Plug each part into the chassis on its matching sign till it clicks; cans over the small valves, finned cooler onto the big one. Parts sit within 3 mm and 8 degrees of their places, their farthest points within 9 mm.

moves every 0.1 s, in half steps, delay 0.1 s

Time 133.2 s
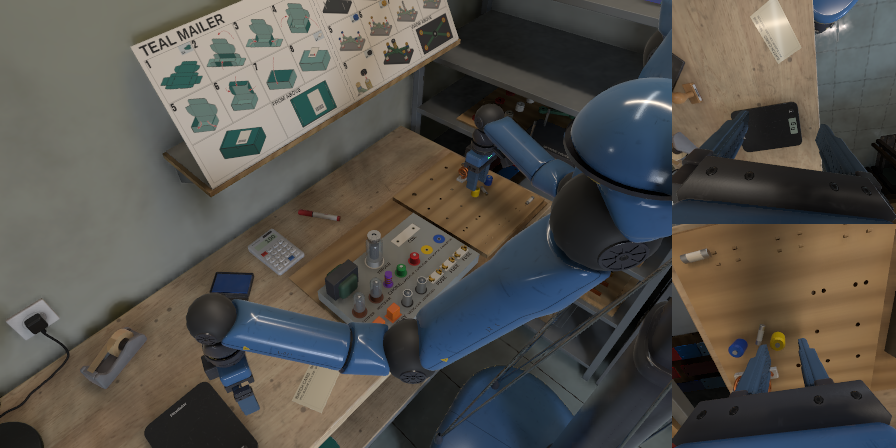C547 R585751517499600499429499430040e620693445 L440715345500600500541500409094e516680343

R505510506
hold
hold
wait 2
R498508500
R498516500
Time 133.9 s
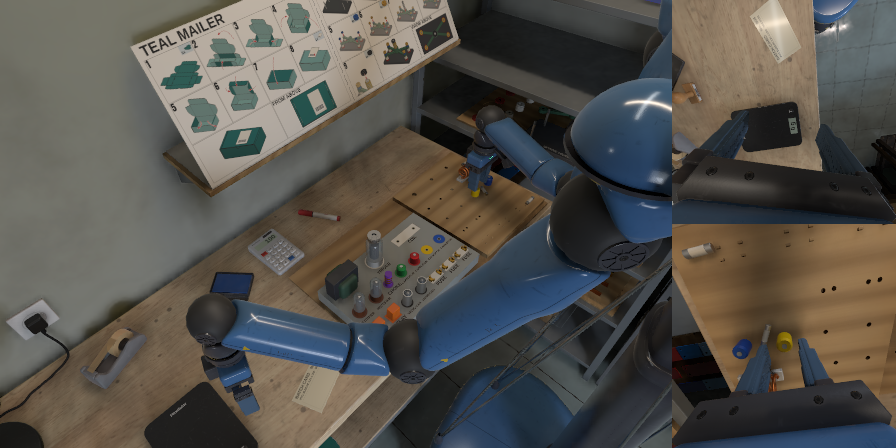C547 R585753517500600500429500430040e620693445 L440715345500600500541500409094e516680343

R498522500
R500522500500500500493
R500518500
R500512500
R500508500
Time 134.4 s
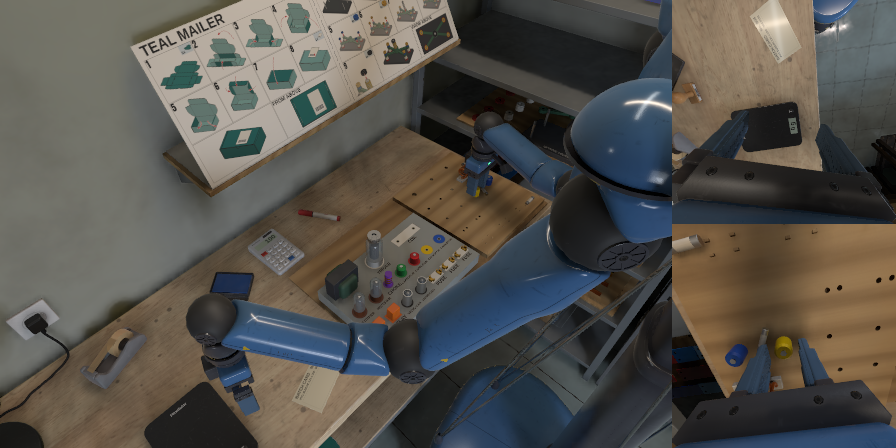C547 R585758517500600500429500430040e620693446 L440715345500600500541500409094e516680343

R500502500
hold
R500498500500500500467
hold
hold
